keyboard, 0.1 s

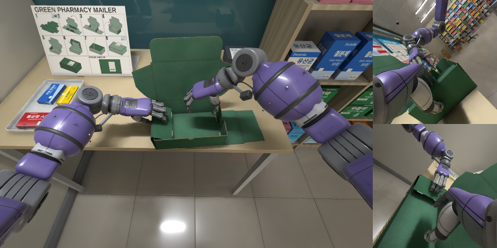R 55 439 379, 0 100 5, -99 0 14, 67, tips 15 6 124, 21 88 125, 4 88 125, -12 88 122. L -109 486 368, 47 87 18, -88 47 4, 44, tips 15 -18 124, 21 -77 125, 4 -76 125, -13 -75 122. Base. Head 0 54. Camera 545, 0 81 59, 100 0 0

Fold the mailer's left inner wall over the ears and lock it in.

R> f21 w4 L> z3 index 0 -1 0
